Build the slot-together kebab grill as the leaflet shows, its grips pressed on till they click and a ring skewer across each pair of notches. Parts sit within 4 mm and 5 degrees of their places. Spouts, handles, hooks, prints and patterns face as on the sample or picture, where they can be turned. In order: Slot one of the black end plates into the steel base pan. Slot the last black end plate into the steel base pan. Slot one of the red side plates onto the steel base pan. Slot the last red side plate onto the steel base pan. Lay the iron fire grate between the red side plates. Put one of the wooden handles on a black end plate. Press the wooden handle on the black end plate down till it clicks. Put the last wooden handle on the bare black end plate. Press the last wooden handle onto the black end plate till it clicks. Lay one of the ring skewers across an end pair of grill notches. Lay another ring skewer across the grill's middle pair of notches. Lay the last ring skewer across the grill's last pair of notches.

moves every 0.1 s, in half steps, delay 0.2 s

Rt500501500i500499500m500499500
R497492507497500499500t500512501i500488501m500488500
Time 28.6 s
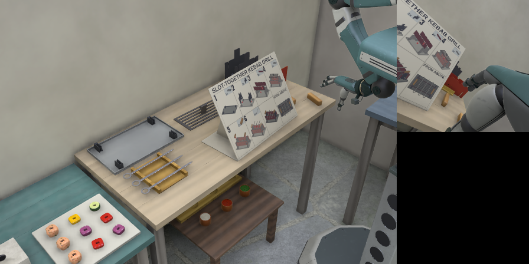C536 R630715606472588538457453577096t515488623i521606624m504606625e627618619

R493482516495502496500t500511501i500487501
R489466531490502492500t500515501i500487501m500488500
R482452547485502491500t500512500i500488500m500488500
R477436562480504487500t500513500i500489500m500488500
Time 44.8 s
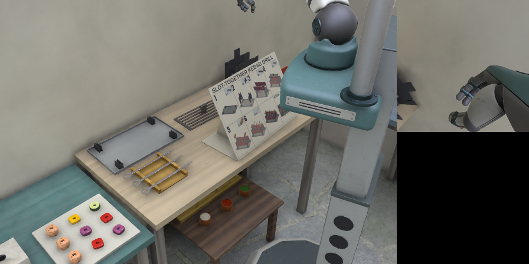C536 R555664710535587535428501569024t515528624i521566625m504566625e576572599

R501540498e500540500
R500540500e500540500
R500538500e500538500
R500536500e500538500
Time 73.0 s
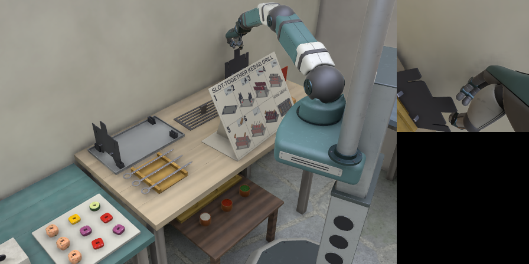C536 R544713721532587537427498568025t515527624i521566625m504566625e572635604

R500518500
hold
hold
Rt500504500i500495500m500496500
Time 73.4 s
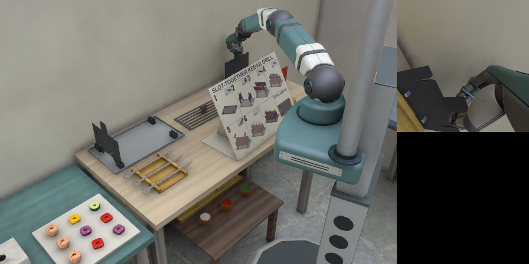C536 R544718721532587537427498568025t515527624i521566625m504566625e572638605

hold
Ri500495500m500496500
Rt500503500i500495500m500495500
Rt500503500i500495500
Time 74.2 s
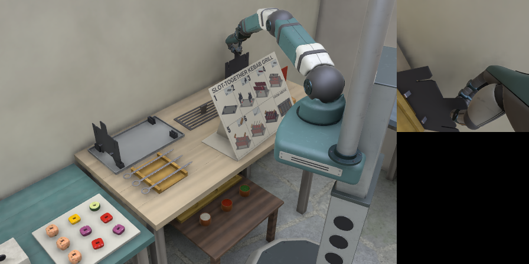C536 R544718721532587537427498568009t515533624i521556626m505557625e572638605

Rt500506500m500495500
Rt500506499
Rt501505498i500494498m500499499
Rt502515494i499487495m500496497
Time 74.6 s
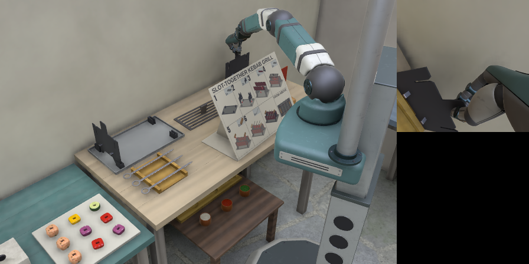C536 R544718721532587537427498568000t515537625i521551626m505552625e572638605

R500502500t503524489i498481491m500493495
Rt503526488i498481491m500493496
Rt503526489i497481491
hold
hold
R499500497i497480491m501493497
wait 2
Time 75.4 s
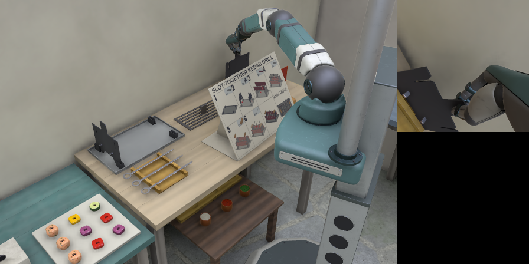C536 R544718721532587537427498568000t515539624i522551626m504551624e572638605

R498500499
hold
R498490499
R498474499
R496452494501498498500
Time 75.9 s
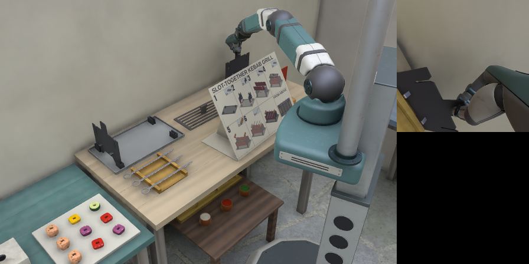C536 R544718721532587537427498568000t515538624i520550625m505550624e572637605

R494428487503496497500
R483422460500490494500
R465428427498482489500
R448448404497474484500
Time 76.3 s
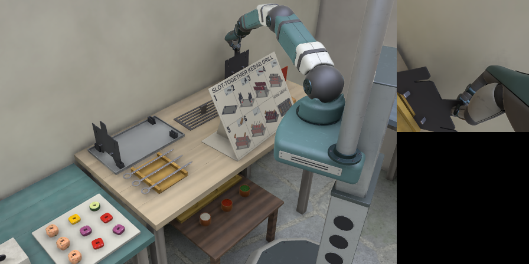C536 R543710719533586538425499566000t516538624i520550625m505550624e571627602

R440466390495470483500
R438482385495470483500t501526488m500495497
R437488387495468483500
R435494388495466483500
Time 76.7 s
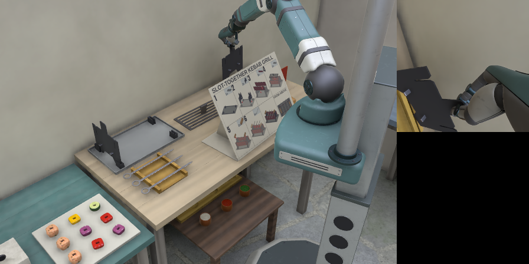C536 R532702699534584543414509551000t516538624i520550625m505550624e567608591

R432498391495466483500
R427502392495466483500
R424502393497466484500
R424504395497464486500
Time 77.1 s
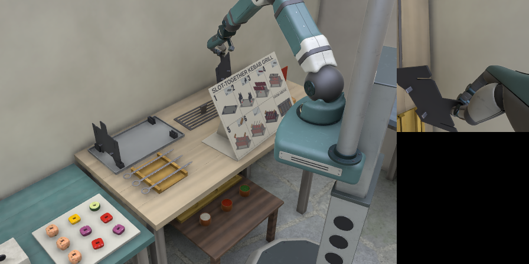C536 R519702677533581549407521529000t516538624i520550626m505550624e561599581

R423506397497464486500
R421508398497464486500
R419508402497464486500
R417508403499464487500t499527488m500496498
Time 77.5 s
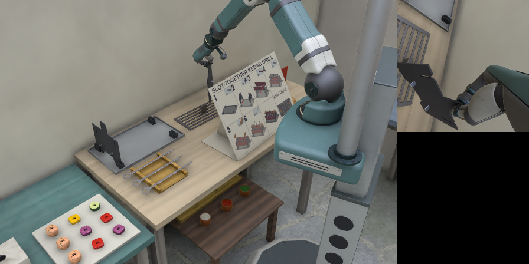C536 R503705656528578556405531504000t517538624i520550626m505550624e555595573

R414508404499464487500
R413508406499464487500
R413508408499464487500
R409508411500464489500
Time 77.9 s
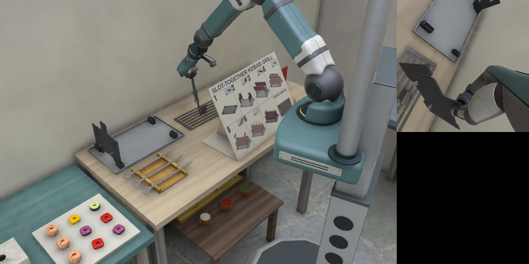C536 R485708636520577561410539479000t516538624i520551626m505549624e546596566

R409508413500464489500
R409508417500464487500
R411506422502466488500
R421504432502470490500
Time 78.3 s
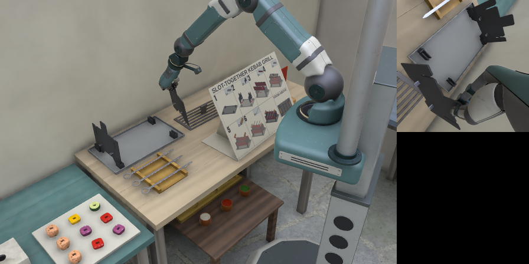C536 R465711618510576565422546457000t517538624i520551626m505549624e536601560

R434502443501474492500
R450500458502480494500
R465498472501486496500t498526487i499479490m500497498
R482494485501492498500
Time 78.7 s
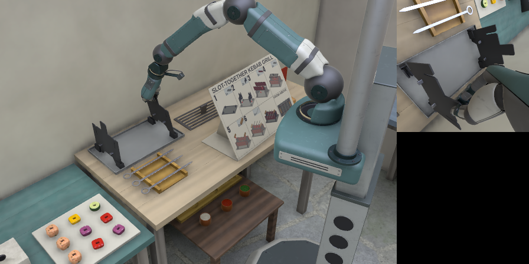C536 R448713604500575567437552442000t517538624i520552626m505549624e529607555

hold
Rt497525488i498477489
hold
hold
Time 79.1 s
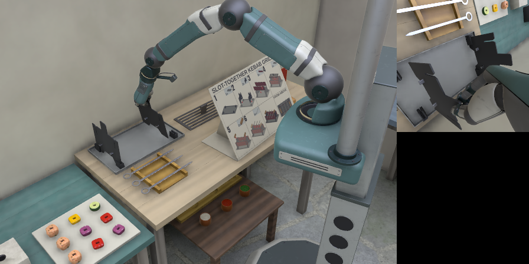C536 R445714602499574567440553440000t517539624i521553626m504551624e527609555

R503492503501500498500
R505492504
R510492508503500499500
R514490514
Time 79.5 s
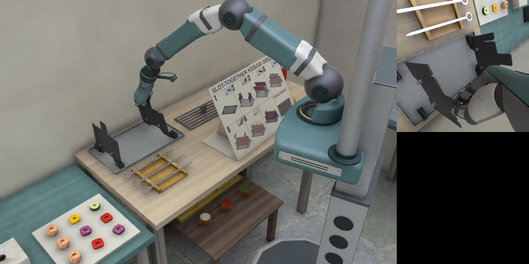C536 R445713602499575567440553440000t517539624i522553626m504551624e527609555

R515488516
R513488516503500499500t496525488m500496498
R514490514504500500500
R516490514
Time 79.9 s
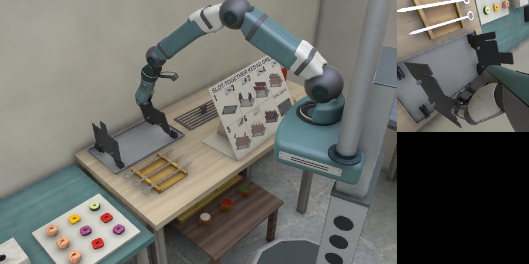C536 R447713604499574567440553441000t517539624i522553626m504551624e528608556

R517488517
R515488516503502499500
R515488516
R514490514
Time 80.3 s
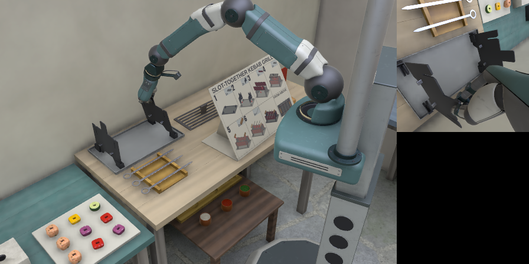C536 R449712606499573568440554441000t517539624i522553626m504551624e529607556

R509490510503500499500
Rt495524488
hold
R506494502
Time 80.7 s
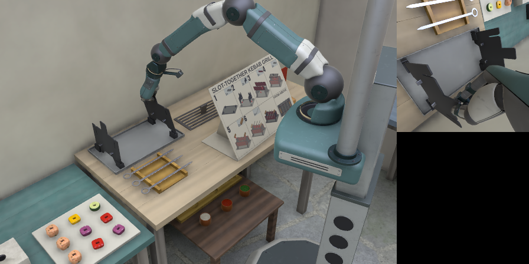C536 R450712608499573568439554442000t516539624i522553626m504551624e530606557

hold
R504492506502502501500
R502490507502504501500
R502492507
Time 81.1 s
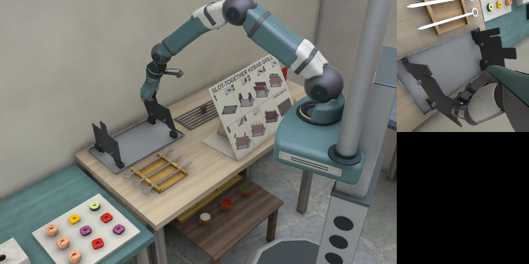C536 R450712608499573568439554442000t516539624i522553626m504551624e530606557

R504496506
R505502504
R506504502
R504504501
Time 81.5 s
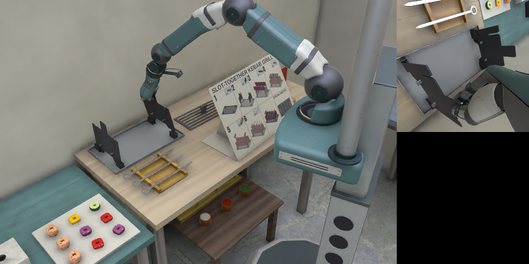C536 R450712609500573568438553443000t516539624i522553626m504551624e530607557

R504502501
R506500500
R509498499m500497499
hold
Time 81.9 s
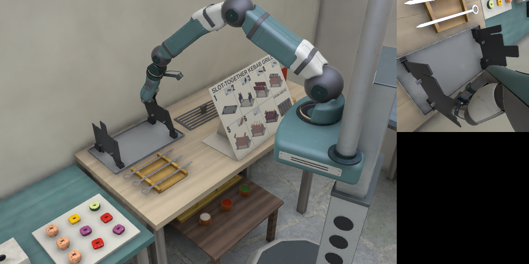C536 R450714609499573568438553443000t516538624i522552626m504550624e529608558

R505496498501500498500
hold
Rt496527488m500499500
hold
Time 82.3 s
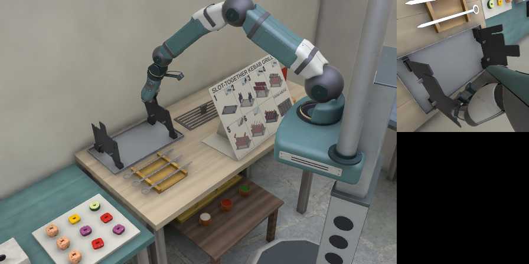C536 R451714609499573568437553443000t515537624i522552626m504550624e530607558

hold
R511496506502502501500
R515496510502506501500
R522496515501508503500
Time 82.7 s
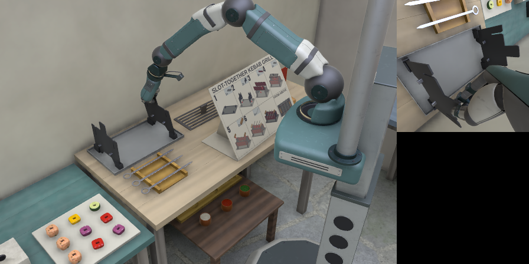C536 R451714608499573568437553443000t515538624i522552626m504550625e530607557

R525498518501508503500
R525502518501508503500
R525506518501508503500
R523510517500506500500
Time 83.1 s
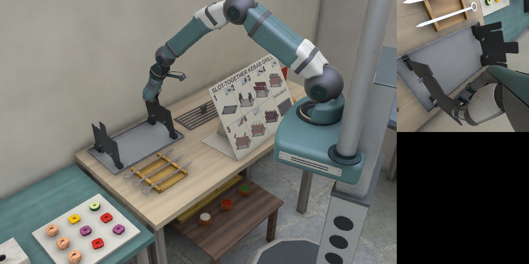C536 R453714611500573568432550447000t515537624i522553626m504551625e531605558

R519516513501504498500
R510514514i497476489m501496498
R508516512
R507514511
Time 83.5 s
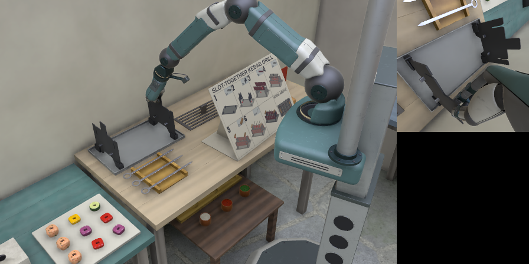C536 R456717611501573568430549449000t515537624i522553626m504551625e532606559

hold
Rm500498499
hold
hold
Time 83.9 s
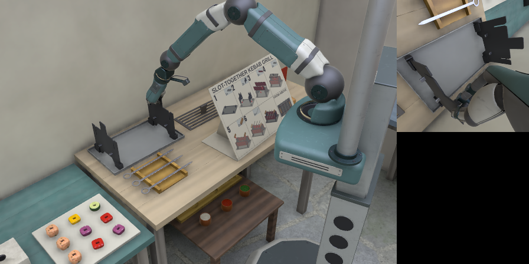C536 R455719611501573568430549449000t514536624i521551626m505551625e531607559

hold
hold
hold
R501494498501500498500
hold
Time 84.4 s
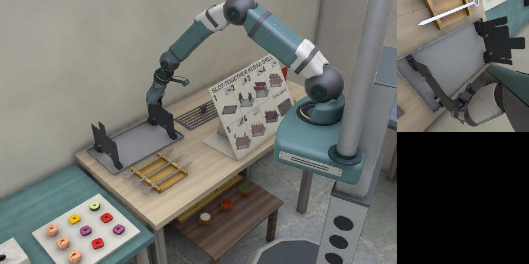C536 R455719611501573568430549448000t514536624i521552626m505551625e531607559

hold
hold
hold
hold
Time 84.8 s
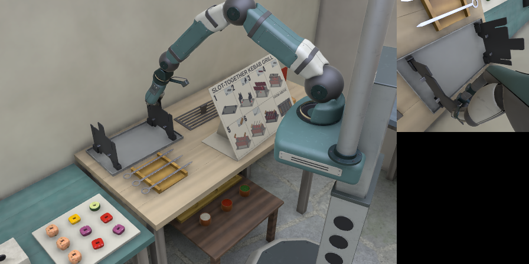C536 R455719610501573568430549448000t514536625i521552626m505551625e531607559

R501494498501500498500
hold
hold
hold
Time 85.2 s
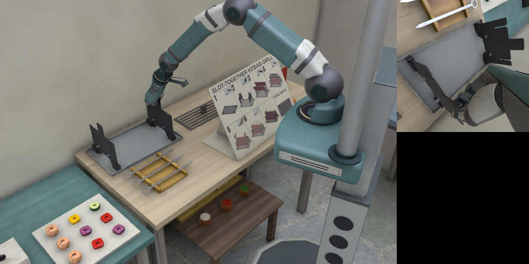C536 R454719608501574568430548448000t514536624i521552626m505550625e530607558

R507494509
hold
R511500517t498516494i499487495m500499500
R519502530t500501500i500499500m500499500
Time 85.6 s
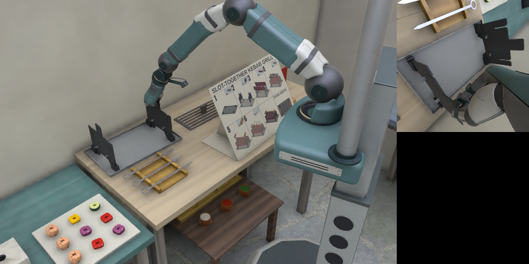C536 R454719608501574568430548448000t514536624i521552626m505551625e530607558

R523504536t500498500i500502500m500502500
R517504530501500496500t499497500i500504501m500504500
Rt499492499i500511499m500512501
Rt499490499i500514498m500512500
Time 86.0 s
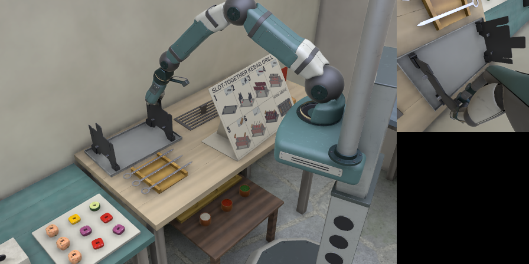C536 R455718611501573568430549448006t515533625i521555627m505553625e531607559

R509504510t500495500i499513497
Rt501501500i499509496
R502502501i500501499
Ri500496501
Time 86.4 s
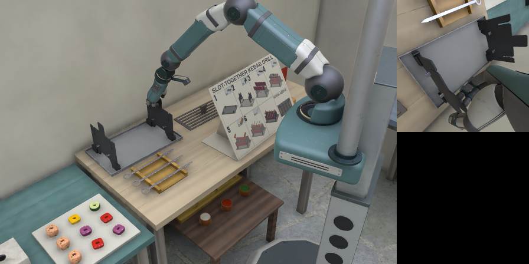C536 R457719613502573568430550449025t515526624i521569624m504564625e531607560

R500500500t500501500i500495502
Ri500496501
R500496500
R500492500
